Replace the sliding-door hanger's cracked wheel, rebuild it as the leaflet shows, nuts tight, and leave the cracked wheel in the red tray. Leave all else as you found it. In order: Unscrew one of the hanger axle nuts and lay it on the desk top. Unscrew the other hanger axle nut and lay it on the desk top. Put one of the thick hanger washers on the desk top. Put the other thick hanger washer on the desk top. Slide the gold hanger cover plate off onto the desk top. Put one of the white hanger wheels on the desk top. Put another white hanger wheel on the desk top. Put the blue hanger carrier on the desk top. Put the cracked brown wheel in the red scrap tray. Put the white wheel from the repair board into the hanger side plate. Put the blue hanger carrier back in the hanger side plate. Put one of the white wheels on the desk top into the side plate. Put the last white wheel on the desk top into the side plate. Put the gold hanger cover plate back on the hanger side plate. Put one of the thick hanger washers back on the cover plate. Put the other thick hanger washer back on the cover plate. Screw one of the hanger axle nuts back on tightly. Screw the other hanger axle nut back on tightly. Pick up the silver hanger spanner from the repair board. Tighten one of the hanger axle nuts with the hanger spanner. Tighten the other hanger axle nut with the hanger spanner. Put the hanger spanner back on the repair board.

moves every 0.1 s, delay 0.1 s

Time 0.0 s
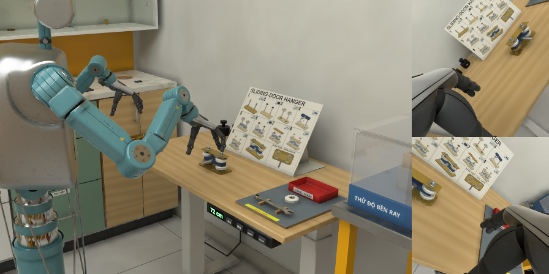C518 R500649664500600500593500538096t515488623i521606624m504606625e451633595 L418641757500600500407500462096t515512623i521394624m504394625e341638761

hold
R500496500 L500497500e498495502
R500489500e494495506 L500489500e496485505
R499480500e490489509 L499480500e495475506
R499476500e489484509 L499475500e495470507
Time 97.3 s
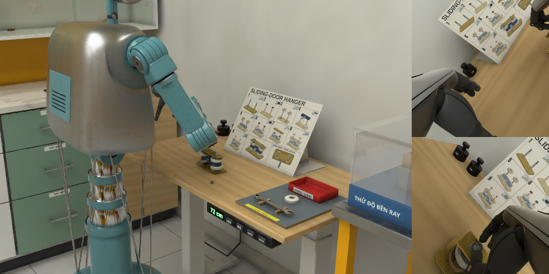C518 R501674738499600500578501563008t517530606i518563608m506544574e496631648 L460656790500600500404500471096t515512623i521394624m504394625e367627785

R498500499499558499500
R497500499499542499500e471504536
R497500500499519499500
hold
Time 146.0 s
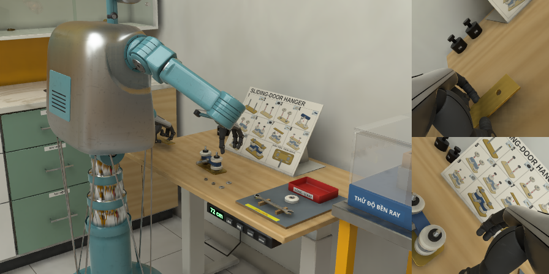C518 R521663711500600500566500575063t515508625i521585625m504586625e516604620 L453687795500600499420500440017t517475606i517432608m506455563e367613801

R478503521m500501500
L500500500
hold
hold
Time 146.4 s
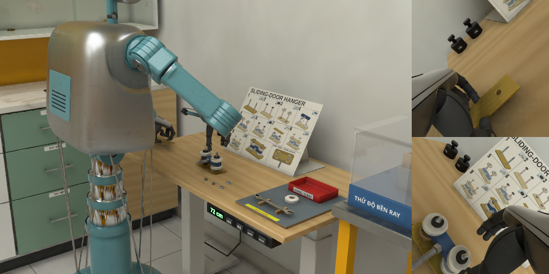C518 R511664720500600500567500574065t515507625i521587625m504587625e515612631 L453687795500600499420500440017t517475606i517432608m506455563e367613801

hold
hold
R500512500500502500500
R500523501500503500500
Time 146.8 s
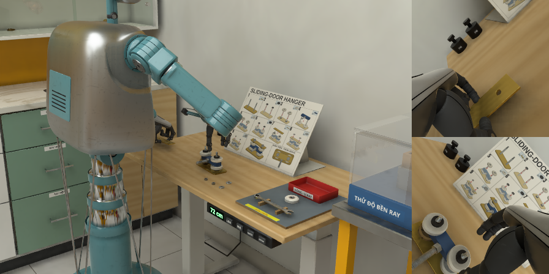C518 R511665720500600500567500574065t515507625i521587625m504587625e515612631 L453687795500600499420500440017t517475606i517432608m506455563e367613801

R499523501
R499518500
R500516499
R500515500
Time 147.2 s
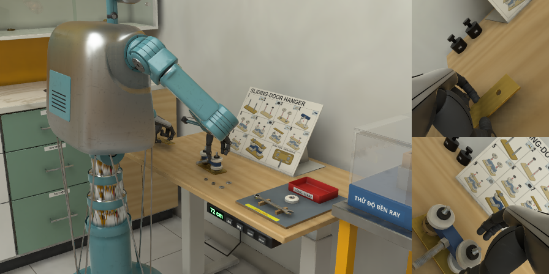C518 R511674720500600500569500572065t515507625i521587625m504587625e512615631 L453687795500600499420500440017t517475606i517432608m506455563e367613801

R500510500
hold
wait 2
Rt500504500i500495500m500495500
hold
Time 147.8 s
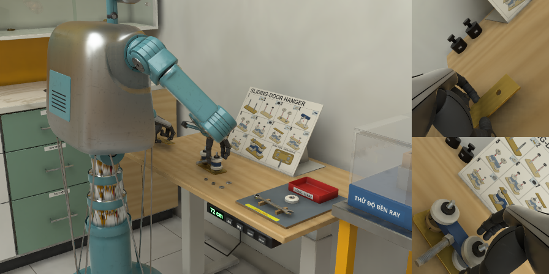C518 R511677720500600500569500572065t515507625i521587625m504587625e510617632 L453687795500600499420500440017t517475606i517432608m506455563e367613801

Ri500495500m500495500
Rt500503500i500495500m500495500
Rt500503500i500495500m500495500
Rt500503500i500495500m500495500
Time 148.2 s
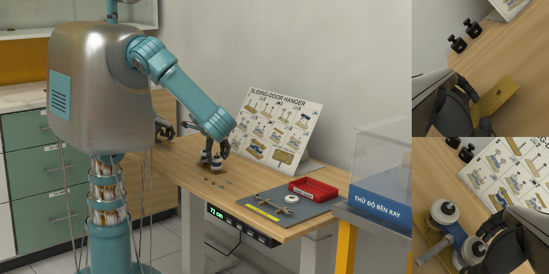C518 R511677720500600500569500572056t515511625i521581625m504581625e510617631 L453687795500600499420500440017t517475606i517432608m506455563e367613801

Rt500504500i500495500m500495500
Rt500504500i500495500m500495500
Rt500504500i500495500m500495500
Rt500505500i500500499m500495500
